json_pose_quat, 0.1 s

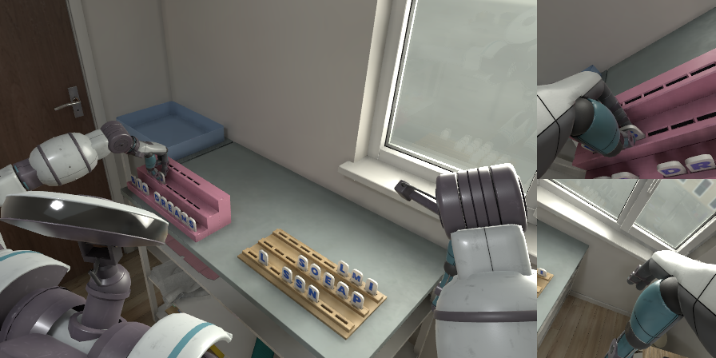R 379 -579 1248, 1 0 -100, 87 -50 1, 119, tips 21 -14 152, 30 130 154, 6 130 155. L 835 425 934, 12 -2 -99, -98 15 -12, 0, tips 21 -47 153, 25 -70 155, 9 -56 78. Camera -183 -473 1738, 77 34 -53, 41 -91 1
{"right": {"position": [0.379, -0.579, 1.248], "rotation": [0.002, 0.865, 0.501, 0.003], "gripper": 0.119, "thumb": [0.021, -0.014, 0.152], "index": [0.030, 0.130, 0.154], "middle": [0.006, 0.130, 0.155]}, "left": {"position": [0.835, 0.425, 0.934], "rotation": [0.040, -0.651, 0.757, -0.045], "gripper": 0.000, "thumb": [0.021, -0.047, 0.153], "index": [0.025, -0.070, 0.155], "middle": [0.009, -0.056, 0.078]}}

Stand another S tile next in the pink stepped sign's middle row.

{"right": {"position": [0.379, -0.579, 1.247]}, "left": {"position": [0.835, 0.425, 0.932], "gripper": 0.001, "thumb": [0.021, -0.046, 0.153], "index": [0.025, -0.071, 0.155]}}
